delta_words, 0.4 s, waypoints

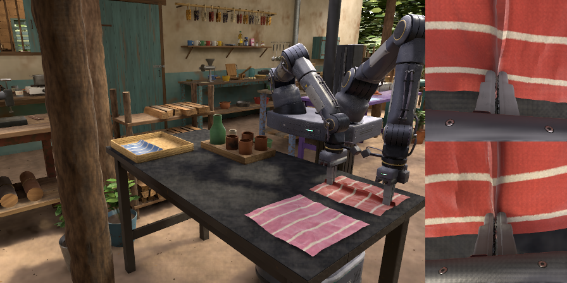R 441 466 1083, 0 100 0, -79 0 -61, 2. L 566 466 921, 0 100 0, 79 0 61, 2. Base. Camera 480, 0 27 96, 100 1 0

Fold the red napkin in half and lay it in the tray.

R away 1 tipaway 0 close 2 L right 1 tipaway 0 close 2 B500500500
